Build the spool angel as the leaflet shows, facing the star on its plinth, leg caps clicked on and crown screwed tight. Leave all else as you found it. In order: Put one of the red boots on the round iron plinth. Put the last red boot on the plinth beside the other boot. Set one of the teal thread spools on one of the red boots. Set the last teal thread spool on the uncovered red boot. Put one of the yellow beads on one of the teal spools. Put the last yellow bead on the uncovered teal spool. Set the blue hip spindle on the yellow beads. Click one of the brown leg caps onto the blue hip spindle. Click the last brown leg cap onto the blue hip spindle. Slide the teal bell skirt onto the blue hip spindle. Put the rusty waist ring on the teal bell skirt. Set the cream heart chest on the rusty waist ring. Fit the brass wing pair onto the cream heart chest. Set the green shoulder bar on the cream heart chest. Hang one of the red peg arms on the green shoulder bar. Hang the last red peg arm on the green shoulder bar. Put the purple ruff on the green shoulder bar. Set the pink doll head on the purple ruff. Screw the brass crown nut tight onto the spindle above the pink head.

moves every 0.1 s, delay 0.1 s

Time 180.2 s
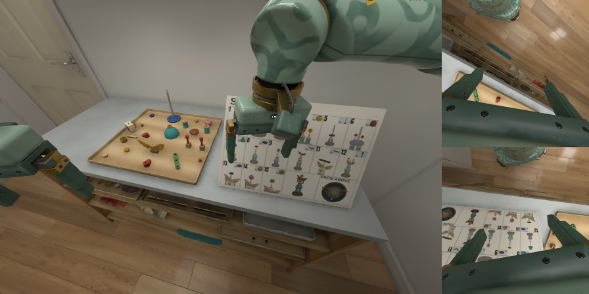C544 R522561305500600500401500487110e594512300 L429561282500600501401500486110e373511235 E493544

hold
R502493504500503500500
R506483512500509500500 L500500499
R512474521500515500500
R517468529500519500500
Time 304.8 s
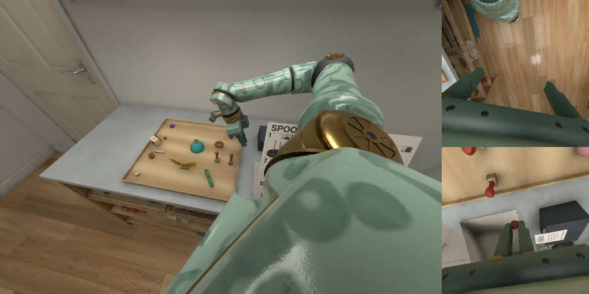C548 R527611357539592492517501598012e573542349 L406560217500600500444500417110e405513144 E445548

R544497548501505499500
R549497543501505499500
R554498538501505499500
R558498532501505499500
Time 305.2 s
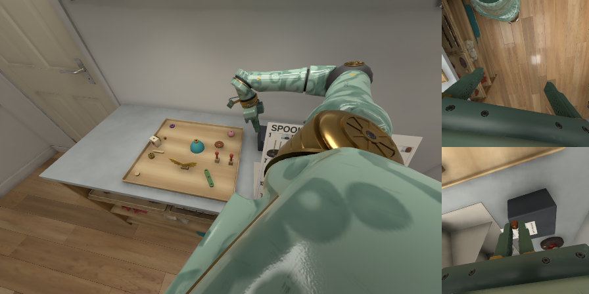C548 R545610376539592490524501597012e582544344 L406560217500600500444500417110e405513144 E445548

R561498526501504499500
R563497522501504499500
R564497519500505499500
R564497516500505499500e513492488 Le500500499
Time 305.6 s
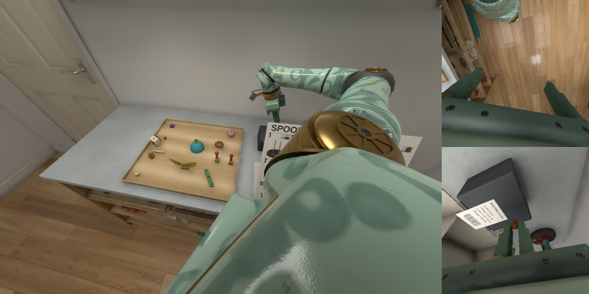C548 R569609386538592487531501595012e591545337 L406560217500600500444500417110e405513144 E445548

R565497515501504499500e510490490
R565496513501504499500
R566495510501504499500
R566494506500504499500
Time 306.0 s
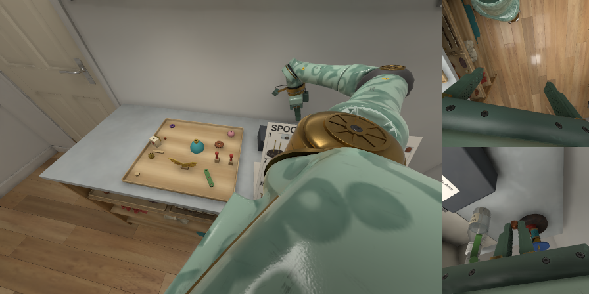C548 R595608392537592484537501593012e595542333 L406560217500600500444500417110e405513144 E445548

R566494502500504499500
R560495496501503499500e506503494
R553496491501502499500e508504490
R540498489
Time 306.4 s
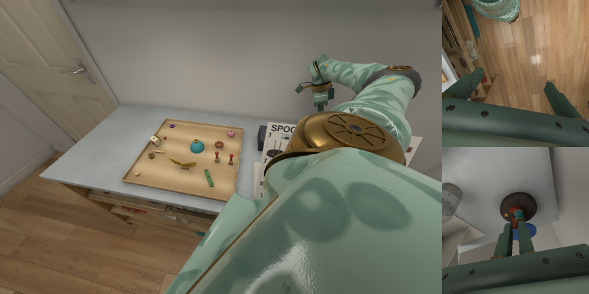C548 R620606392536592483542501591012e597542331 L406560217500600500444500417110e405513144 E445548

R526499490
R513499494
hold
hold
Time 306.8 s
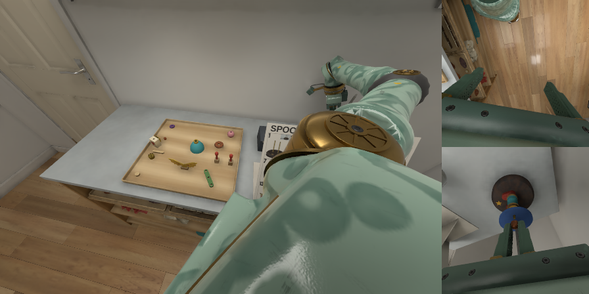C548 R629606390537591483542500591012e599543328 L406561217500600500444500417110e405513144 E445548

hold
R501501499
R502503499
R503504498
R503504498
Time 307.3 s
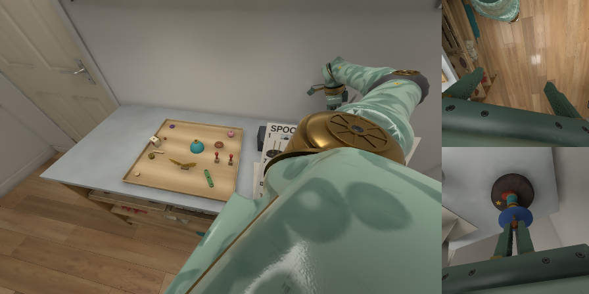C548 R630607389537591483542500591012e599543328 L406561217500600500444500417110e405513144 E445548

R503504498
R502504498
R502504499
R502505499
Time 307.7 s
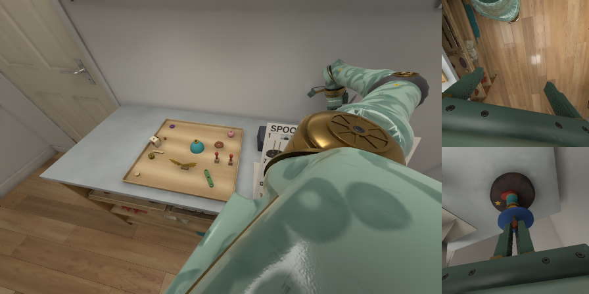C548 R631609389537591483542500591012e599544328 L406561217500600500444500417110e405513144 E445548

R501505499
R501505499
R500503500
R500502500
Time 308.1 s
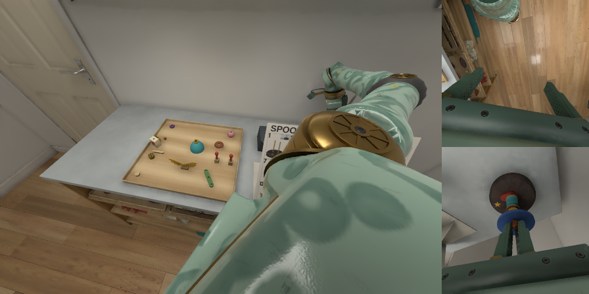C548 R631611388537591483542500591012e599545328 L406561217500600500444500417110e405513144 E445548

hold
hold
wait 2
R500500499500500500510
R500500499500500500508
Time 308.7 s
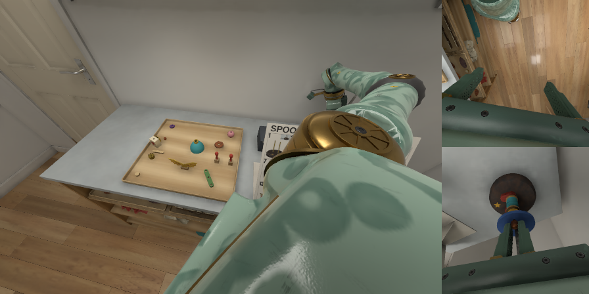C548 R631612388537591483542500591012e599545328 L406561217500600500444500417110e405513144 E445548

hold
R500500500
R500499500
R500495500
R499490501500500501500
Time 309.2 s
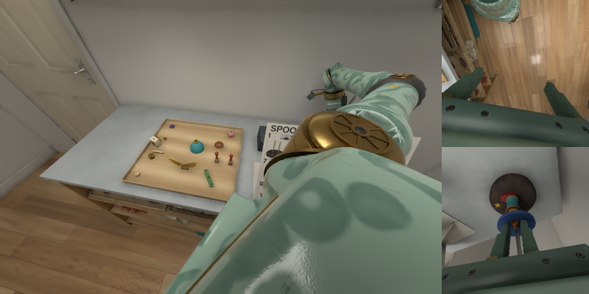C548 R631611388537591483542500591020e599545328 L406561217500600500444500417110e405513144 E445548

R497492501501500503500
R495496502503500505500
R494499503503500506500
R494500503503500506500
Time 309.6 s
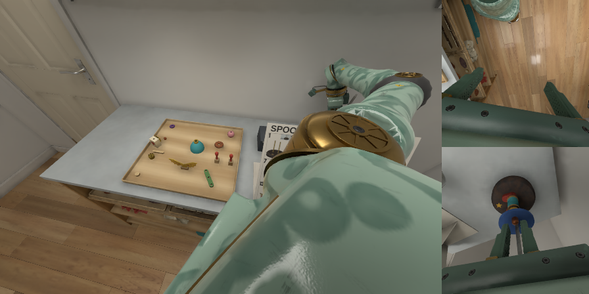C548 R630609389532593485542500591020e600544327 L406561217500600500444500417110e405513144 E445548

R496501502
hold
hold
R500499500500500500480
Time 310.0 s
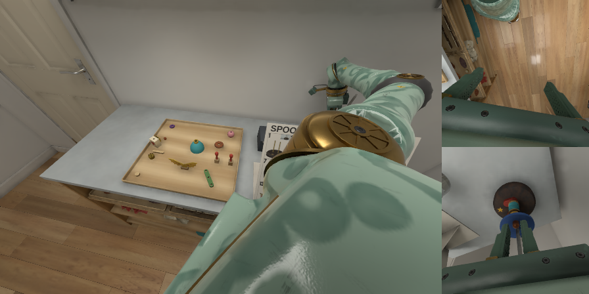C548 R628609390528595487542500591020e600544326 L406561217500600500444500417110e405513144 E445548

hold
hold
hold
R500500499
R501503499
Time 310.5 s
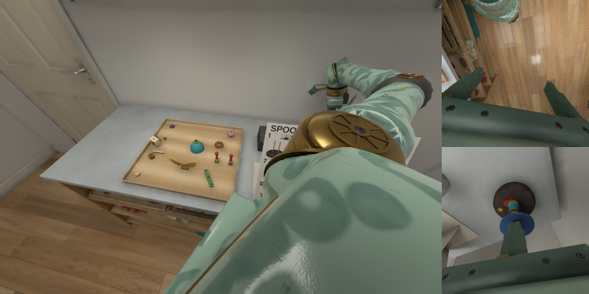C548 R628609390528595487542500591000e600544326 L406561217500600500444500417110e405513144 E445548

R502506499e500508499
R502507499e500508500
R502507498
R503508498
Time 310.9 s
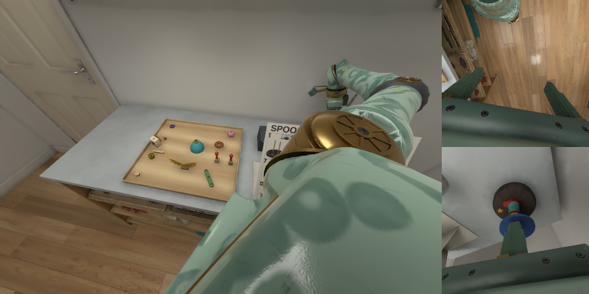C548 R629611390528595487542500591000e600546326 L406561217500600500444500417110e405513144 E445548

R504509498
R504509498
hold
hold
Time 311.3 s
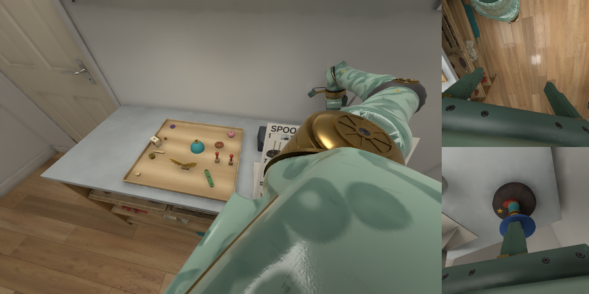C548 R629611390529595487542499591000e601547327 L406562217500600501444501417110e405514145 E445548

R502505499
R501502499
R500498500
R500495500500501501520
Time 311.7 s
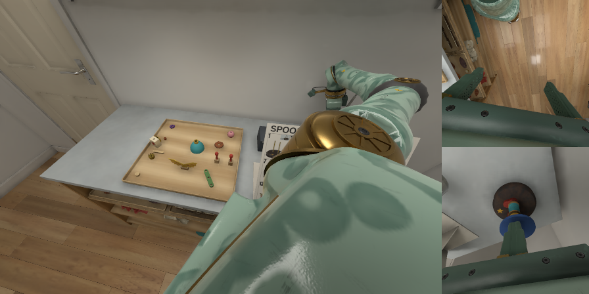C548 R629611390529595487542500591000e600546326 L406561217500600500444500417110e405513144 E445548

R499495500
R499497500
hold
hold
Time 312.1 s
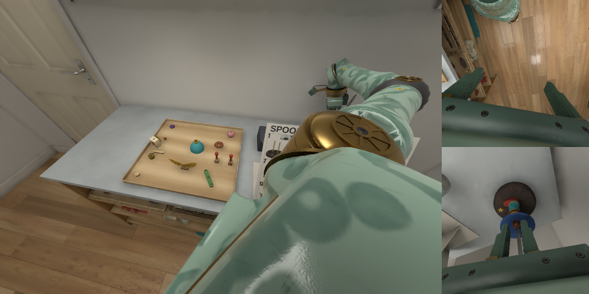C548 R628610390528595487543500590020e600546326 L406561217500600500444500417110e405513144 E445548

R503499499498500497500
R506499497497500494500
R507500497497500494500
R506502497498499494500
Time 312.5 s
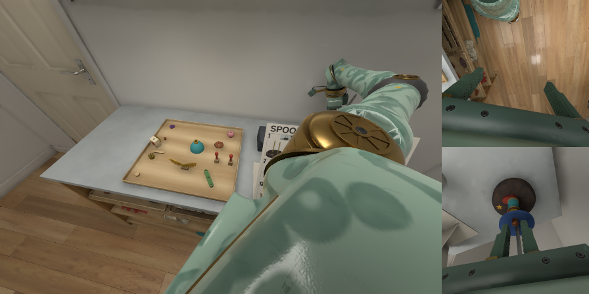C548 R630610389533593484543500590020e600545327 L406561217500600500444500417110e405513144 E445548

R504505498498500496500
R502507498
R500505500500500500500
R500502500
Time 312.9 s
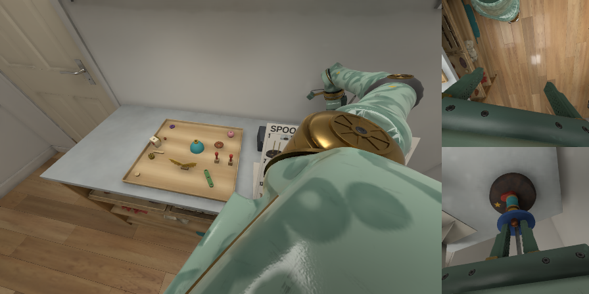C548 R631612388537591482543500590020e599545328 L406561217500600500444500417110e405513144 E445548

hold
hold
R500500500500500500480
hold
hold
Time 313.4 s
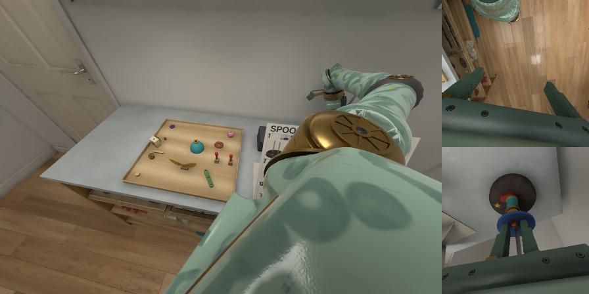C548 R631612388537591483543500591012e599546328 L406561217500600500444500417110e405513144 E445548

hold
hold
R500499500
R500498500
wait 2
R500499500
R500499500500500500510
R500500500500500500508
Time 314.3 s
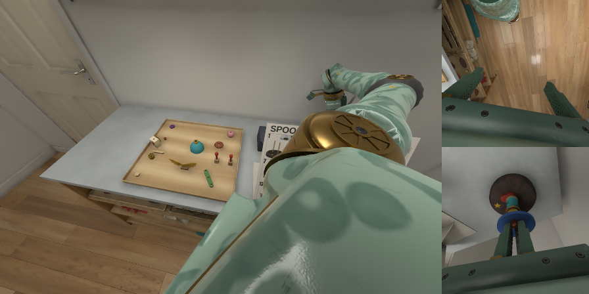C548 R631612388537591482543500590012e599545328 L406561217500600500444500417110e405513144 E445548

hold
hold
R500498499
R500493499
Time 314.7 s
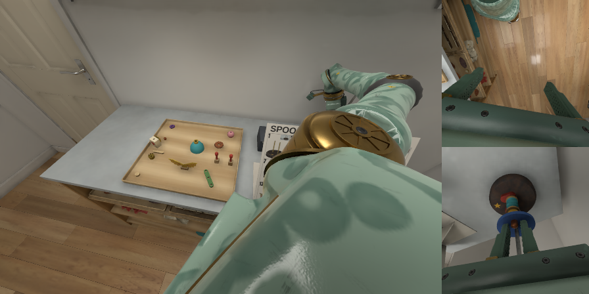C548 R631612389537591482543500590020e599546328 L406561217500600500444500417110e405513144 E445548

R497487501
R484483507
R467484512500500500503e495495505
R450492512501501502500e495499506
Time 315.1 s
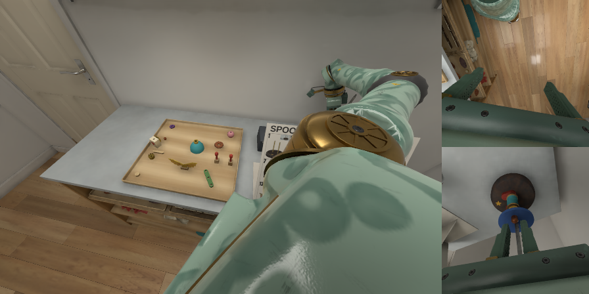C548 R629608390537591483543500590020e599543329 L406561217500600500444500417110e404513145 E445548

R439500509502501504500e496501505
R434506504502502505500e496501504
R433510500503502506500e497505503
R432510498503502506500e495506506
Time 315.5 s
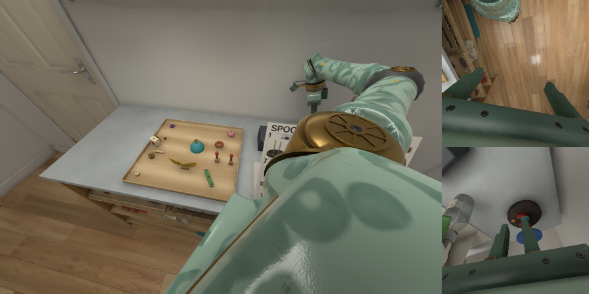C548 R606606393533593484544500590023e597542330 L406560217500600500444500417110e405513144 E445548

R432508497503502506500e494507507
R432506497503502507500
R433505496503502507500
R432504496503502507500
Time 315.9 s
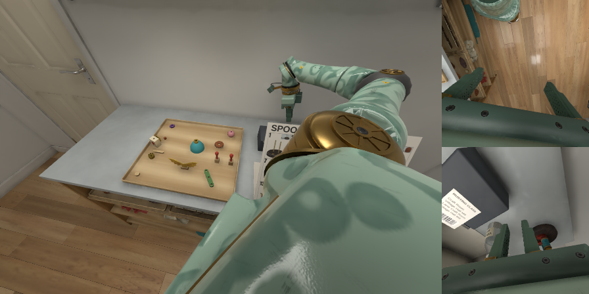C548 R578609392525596488546499589023e595544333 L406560217500600500444500417110e405513144 E445548

R431504496502502506500
R432504497503502506500
R432505497503502507500
R432506497503502507500
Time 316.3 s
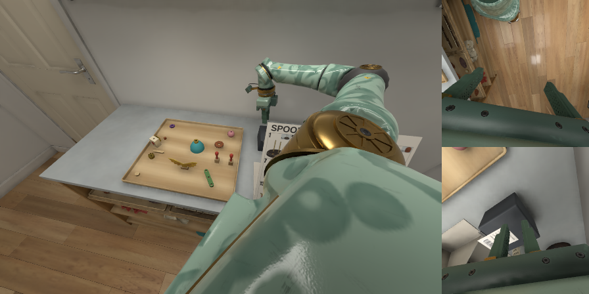C548 R550611390517598491548499588023e587544340 L406560217500600500444500417110e405513144 E445548

R433507498503502506500
R433507498503502506500
R433508498504502507500
R433508499504502507500e459494519
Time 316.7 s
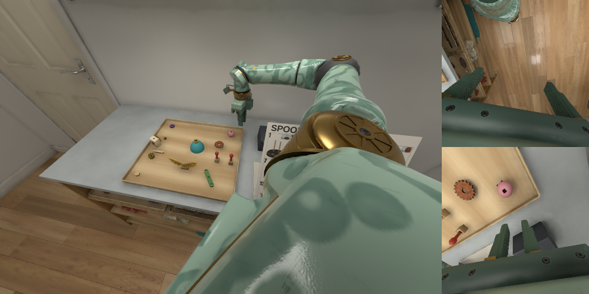C548 R522613389509599495551500586023e574542349 L406560217500600500444500417110e405513144 E445548

R433509499504502506500e455493517
R433508500504502506500
R433509499504501506500
R433509500504501507500
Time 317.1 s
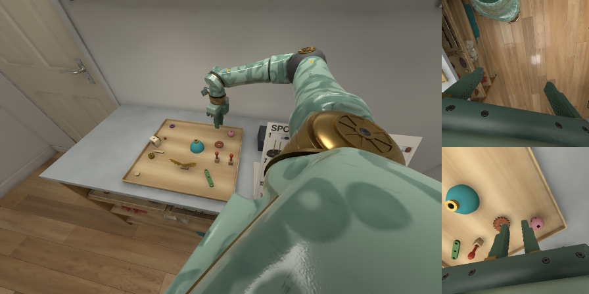C548 R495617388501600500553500585023e556540356 L406560217500600500444500417110e405513144 E445548

R432509500504502507500
R432509500504502506500
R432509500504502506500
R433509500504502506500
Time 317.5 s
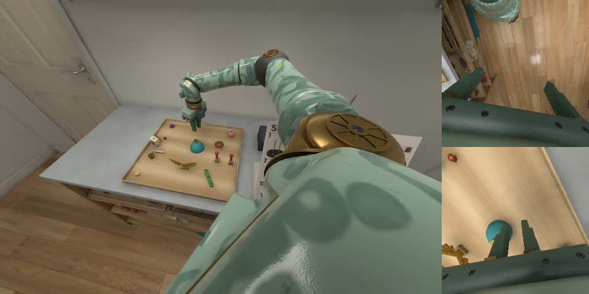C548 R467621387493600504555500584023e534542358 L406560217500600500444500417110e405513144 E445548

R434509500505502506500
R438508500505502506500
R445507501504502506500
R459505501503501504500
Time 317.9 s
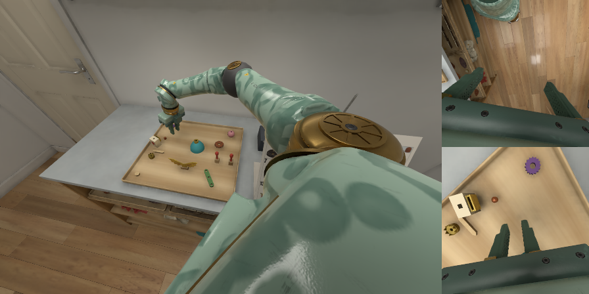C548 R440625386486599510557500582023e512548353 L406560217500600500444500417110e405513144 E445548

R473503501503500503500
R486501501
hold
hold
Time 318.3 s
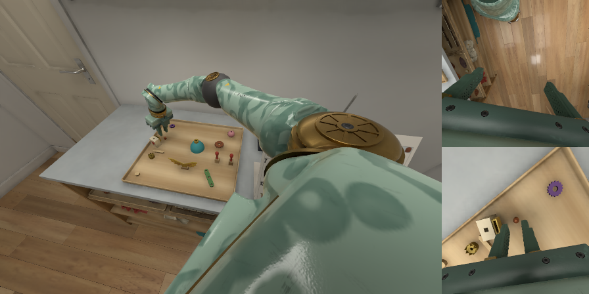C548 R428626386482598512557500582023e500552347 L406560217500600500444500417110e405513144 E445548

hold
hold
R500510501
R499519501
R499523500
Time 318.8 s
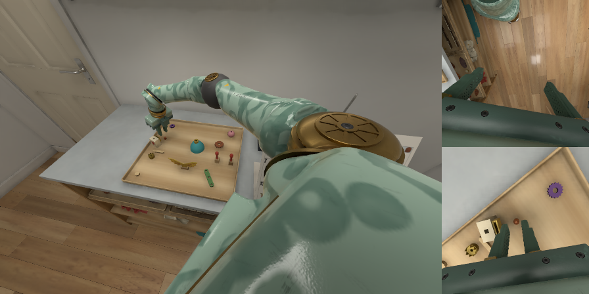C548 R428627387482597513558500582023e499553347 L406560217500600500444500417110e405513144 E445548

R500518501
R501513500
R501508500
hold
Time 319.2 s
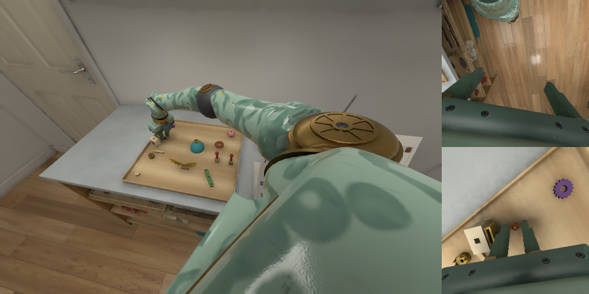C548 R428636387482597513558500582023e496558344 L406560217500600500444500417110e405513144 E445548

R500501500
hold
R500500500500500500477
hold
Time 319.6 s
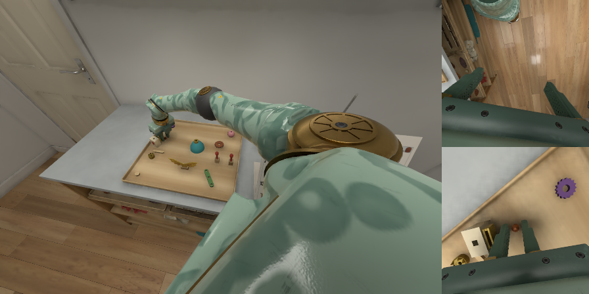C548 R427637387482597513557500582023e495559343 L406560217500600500444500417110e405513144 E445548

hold
hold
R501494499
R501485499
R501476500
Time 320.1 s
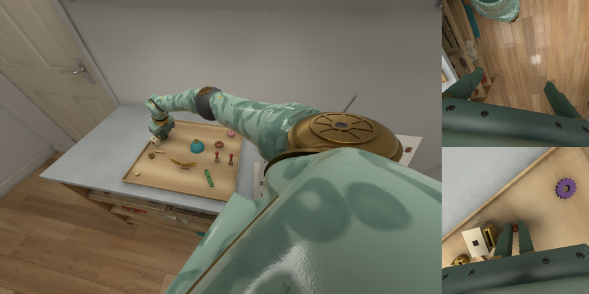C548 R427636387482597513558500582012e496559343 L406560217500600500444500417110e405513144 E445548

R500471500
R500476500
R500488500
hold
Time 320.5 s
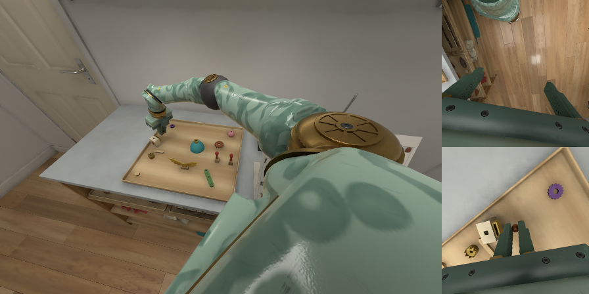C548 R427626387481597513558500582012e499552347 L406560217500600500444500417110e405513144 E445548

hold
hold
hold
Re502504500
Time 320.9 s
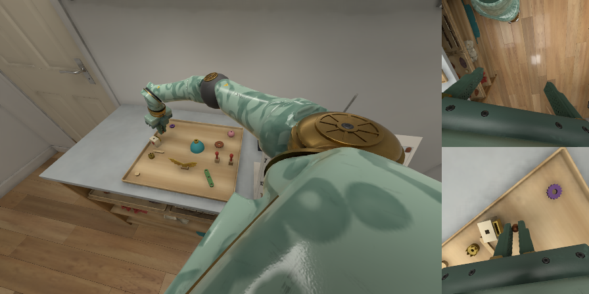C548 R427626387482597513558500582012e499552347 L406560217500600500444500417110e405513144 E445548

Re503508500
Re504510500
R500499500e503510499
Re502508499
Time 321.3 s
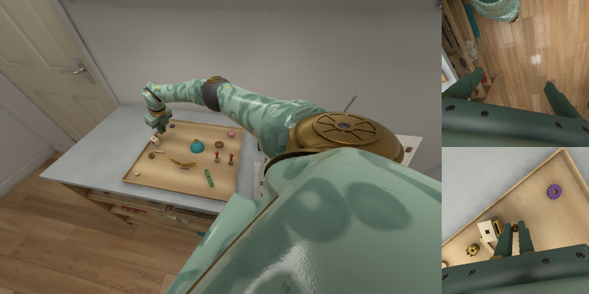C548 R427625387482597513558500582012e500554347 L406560217500600500444500417110e405513144 E445548

hold
hold
hold
R513495499500501500500
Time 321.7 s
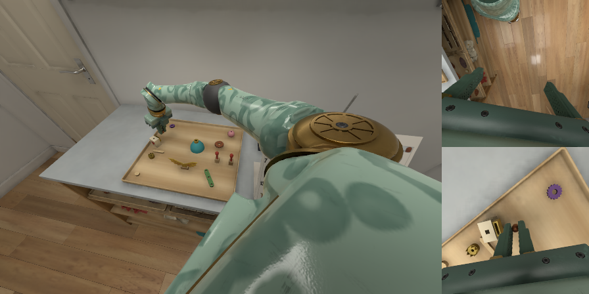C548 R427625387482597513557500582012e500556347 L406560217500600500444500417110e405513144 E445548

R527492497
R544488496500501500500
R554487495500501500500
R560485494
